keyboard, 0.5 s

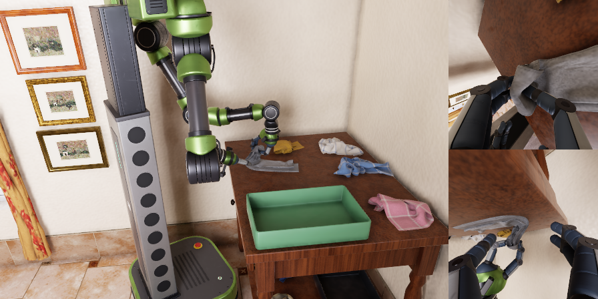R 25 718 1352, 40 56 72, -87 -1 49, 89, tips 0 -54 146, 12 52 147, -12 53 147. L 118 713 1448, -45 78 44, 55 62 -56, 1, tips 0 6 140, 12 -12 145, -12 -13 146. Base. Camera 1542, -2 43 90, 100 5 0

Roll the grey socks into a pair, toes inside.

L> d14 f6 s15 i7 q7 j8 x1 index 0 1 0
